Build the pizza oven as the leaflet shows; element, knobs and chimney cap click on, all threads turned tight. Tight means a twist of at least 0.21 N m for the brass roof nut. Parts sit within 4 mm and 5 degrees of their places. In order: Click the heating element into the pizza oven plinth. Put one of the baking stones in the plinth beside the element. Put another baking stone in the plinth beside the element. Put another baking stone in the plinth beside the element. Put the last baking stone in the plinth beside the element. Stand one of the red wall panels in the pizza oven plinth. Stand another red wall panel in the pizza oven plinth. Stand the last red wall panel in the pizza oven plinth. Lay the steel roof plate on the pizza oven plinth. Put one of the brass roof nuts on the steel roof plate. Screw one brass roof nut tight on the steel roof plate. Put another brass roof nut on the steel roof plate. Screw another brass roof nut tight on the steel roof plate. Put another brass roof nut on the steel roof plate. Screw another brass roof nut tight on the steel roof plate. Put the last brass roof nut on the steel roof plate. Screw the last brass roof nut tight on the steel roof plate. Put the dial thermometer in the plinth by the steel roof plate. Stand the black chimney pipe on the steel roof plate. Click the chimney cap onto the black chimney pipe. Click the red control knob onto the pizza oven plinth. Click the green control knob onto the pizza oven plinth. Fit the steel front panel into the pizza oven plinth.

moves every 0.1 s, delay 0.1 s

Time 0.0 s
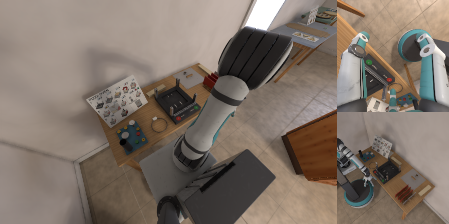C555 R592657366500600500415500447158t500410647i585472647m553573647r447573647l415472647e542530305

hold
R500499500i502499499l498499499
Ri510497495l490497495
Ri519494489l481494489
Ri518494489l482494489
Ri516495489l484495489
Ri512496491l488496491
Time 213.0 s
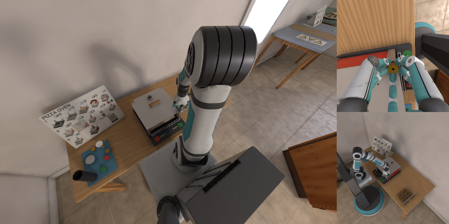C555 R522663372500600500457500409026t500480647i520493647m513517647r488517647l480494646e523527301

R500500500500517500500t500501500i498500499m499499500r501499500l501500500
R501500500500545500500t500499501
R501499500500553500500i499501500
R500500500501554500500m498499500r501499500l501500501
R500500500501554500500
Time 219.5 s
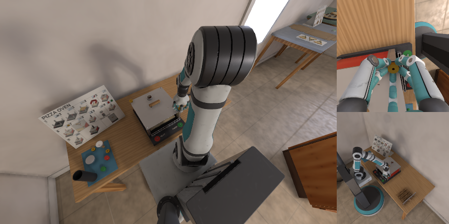C555 R522663372500600500448500415027t500479646i521493646m512518647r487518647l480493647e523527301

R501499500500516500500t500511494i484505491m490485490r510486491l517506490
R500499500500544500500t500513493i482506489m488482488r511485489l520507488
R501498500500553500500r510485490l519506489
R501498500500554500500l518506489
R501498500500554500500
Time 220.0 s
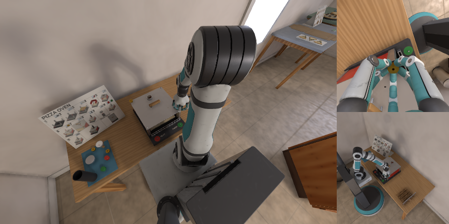C555 R522664372500600500421500439022t500482645i518494645m511516646r490516645l484494645e523527301

R501498500501554500500r508485491
R500498500501554500500
R500498500500554501500
R500498500500553501500
R500498500500553500500
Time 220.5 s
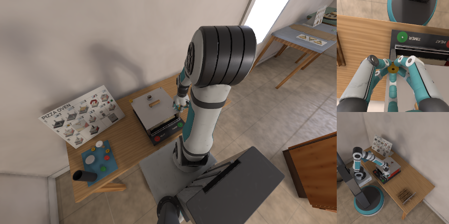C555 R522664372500600500403500525022t500481645i518494645m511516646r490515645l484494645e523528301

R500498500500554500500
R500498500500554500500
R500498500501554500500
R500498500501554500500
R500498500500553501500
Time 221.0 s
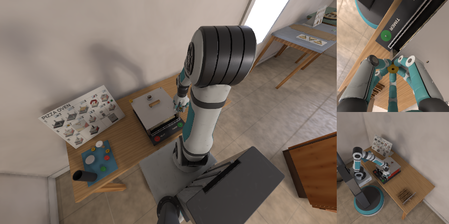C555 R522664372501600500478500597022t500481645i518494645m510516645r489515645l484493645e523527301

R500498501500553501500
R500498501500554500500i483507490m490483489l517508489
R500498501501554500500
R500498501501554500500
R500498501501554500500
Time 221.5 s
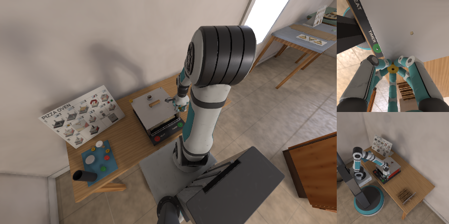C555 R522664372500600500570500572022t500481645i518494645m510516646r489515645l483494646e523528301

R500498501500553500500
R501498501501553501500
R501498501501554501500
R501498501500554500500
R501498501500554500500
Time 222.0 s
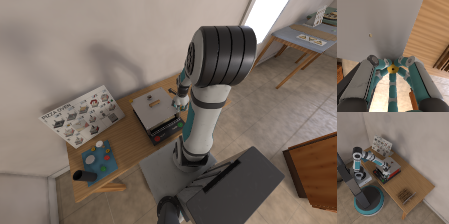C555 R522664372500600500598500480022t500481645i517494645m510516646r489515645l483494646e523527301

R501498501501554500500
R501498501501553500500t500507497i490504495m494489494r505491495l511505494
R501498501500553500500t500501499i498501499m499498499r501498499l502501499
R501498501500547500500t500499500i501500500m500501500r499500500l499500500
R501498500500528500500
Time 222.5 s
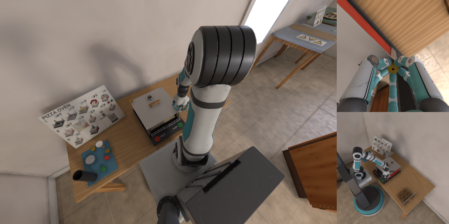C555 R522664372500600500538500408024t500480645i518494646m511517646r489516646l482494646e523527301

Rt500499499m500500499r500500499l500499499
Rt500499499i501500499m501500499r500500499l500499499
Rt500498500i502499500m501501499r499500499l499499499
R500500500500493500500m501501500r499500499
R500500500500473500500t500499500
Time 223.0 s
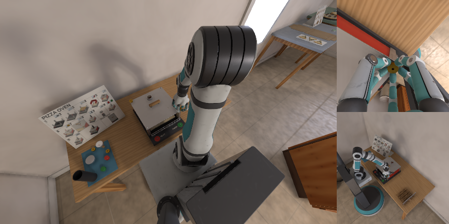C555 R522663372500600500524500403028t500478645i520493645m512518645r487518645l480493645e523527301

R501500500500455500500
R501500499500448500500
R501500499500447500500
R501499500500446500500r501500500
R501499500500446500500
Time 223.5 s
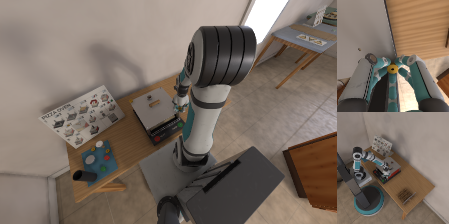C555 R522664372500600500589500454029t500478645i521493645m512519646r486518645l480492645e523527301

R500499499500447500500t500500501i501500500m501500500r500500501l499500501
R500500499500447500500l499501501
R501500500500446500500l499500500
R501500500500446500500t500499500i501500500m501501500r500501500l499500500
R501499500500447500500t500498501i502500501r499501501l498500500
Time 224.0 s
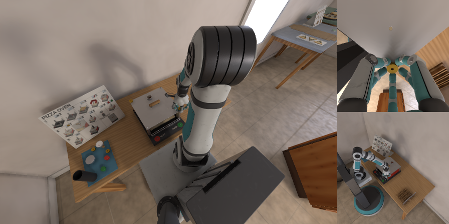C555 R522664372500600501587500550030t500478646i521493645m513519646r487518646l478492646e523527301

R500499499500447500500m501501501
R500499500500446499500r499501501
R500500500500446499500t500499500
R501500500500447500500i501499500m501500500r500501500
R501499499500447500500
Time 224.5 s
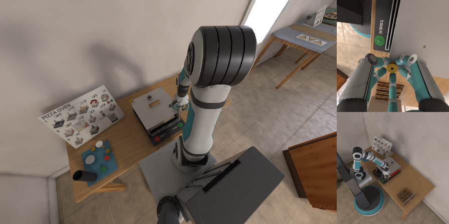C555 R522664372500600501505499600033t500475646i523493646m514520647r486519647l477492646e523527301

R501499499500446500500
R500499499500446500500
R500500500500447499500
R501500500500447499500
R501500500500446500500
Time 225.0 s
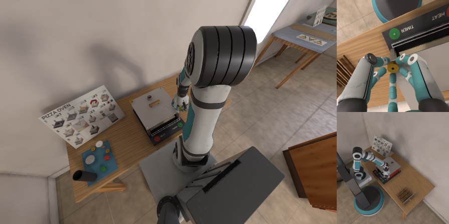C555 R522664372500600501419500559034t500475646i524492646m515520647r486520647l477492646e523527301

R501499500500446500500
R500499500500447500500
R500499499500447499500
R500500499500446499500t500501500i499501500m499499500r501498500l501500500
R501500499500446500500t500504500i496502500m497496500r503496500l504501500
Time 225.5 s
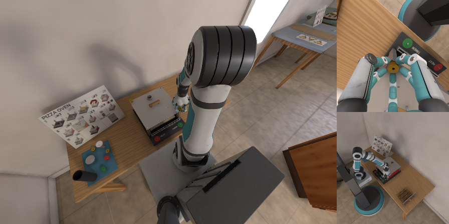C555 R522664372500600501407501464034t500475646i524492646m515520647r486520647l477492646e523527301

R501499500500447500500
R501499500500447500500t500504500i496501500l504501500
R500499500500449500500t500503499i496501498m497496498r503496498l504502498
R501500500500482500500t500507496i490503494m493490493r507490493l510504494
R501500500500524500500t500511494i483505490m489484489r511484489l517506490
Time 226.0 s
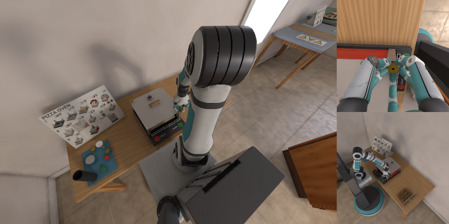C555 R522664372500600500472500404025t500480646i520494646m512518647r488516646l481494646e523527301

R501499500500548500500t500511493i483505489m488484488r512484488l517506489
R501499500500553500500i484506490m488485489r511485489
R501499500500554500500t500510494
R501498500500554500500l515505491
R500498500501554500500
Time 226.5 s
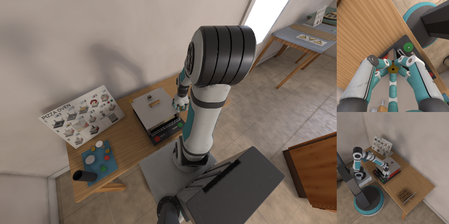C555 R522664372500600500408500460022t500482644i518494645m512516645r490515645l483494644e523528302

R500498500501553500500
R500498500500553500500
R500498500500554501500
R500498500500554501500
R500498500500554500500
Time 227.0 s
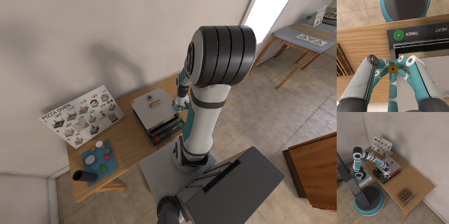C555 R522664372500600500412500547021t500482645i518494645m512515645r490515645l483493644e523528301

R500498500500554500500
R500498500501554500500
R500498500501553500500m488487490l515507491
R500498501500553501500
R500498501500554501500
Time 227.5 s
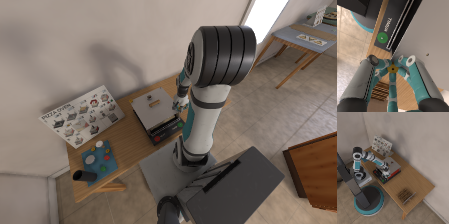C555 R522664372500600501501499600021t500481645i518494644m512516645r489514645l483493645e523527301

R500498501500554500500
R500498501500554500500
R500498501501554500500
R500498501501553500500
R500498501501553500500
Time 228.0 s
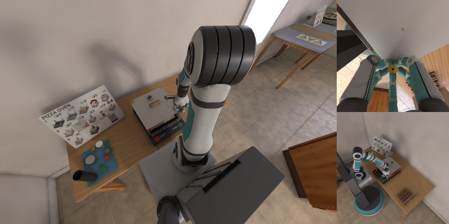C555 R522664372501600500585499553022t500482644i518494644m511516645r489515645l483493645e523528302

R501498501500554501500
R501498501500554501500
R501498501500554500500
R501498501501554500500
R501498501501553500500
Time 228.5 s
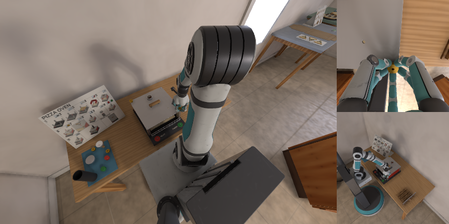C555 R522664372500600500591500458022t500482644i518494644m511516645r489515645l483494645e523528302

R501498501500553500500t500505497i492503496m494493495r505492495l508504495
R501498501500554500500t500499500i499500500m500499500r500499500l501500500
R501498501501544500500i501500500m500501500r500501500l499500500
R501498500501523500500t500499500
Rt500499500i501500499m500500499r500499499l500499499
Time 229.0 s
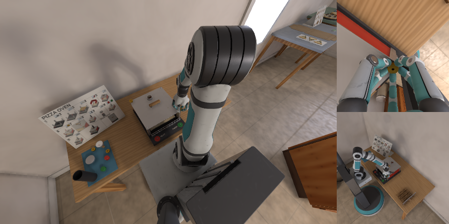C555 R522664372500600501525501403026t500480645i519494645m513517646r488517646l481493645e523528301

Rt500499500m500500499r500499499l500499499
hold
R500499500500490500500
R500500500500469500500r500498499
R500500500500453500500
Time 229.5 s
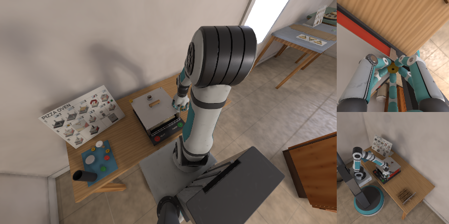C555 R522664372500600501534501406027t500479645i519494644m513518645r487517646l481492645e523527301

R501500499500447500500
R501500499500446500500l500501500
R501499500500447499500r503499498
R501499500500447499500
R501500500500446500500
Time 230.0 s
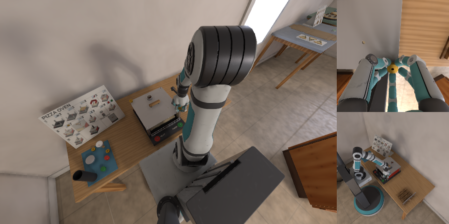C555 R522664372500600501597500476027t500479645i520494644m513518645r487516645l480492645e523527301

R501500500500446500500
R500499500500447500500
R500499500499447500500r502499500
R501500500500446500500
R501500500500446500500
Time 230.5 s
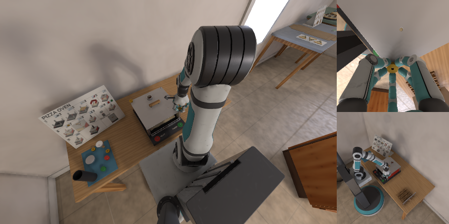C555 R522664372500600500573500568027t500479645i520494644m513518645r487516645l480493645e523527301

R501499499500447499500
R500499500500447499500t500502499
R500500500500446500500t500501499
R501500500500446500500i499499500r501500500
R501500500500446500500
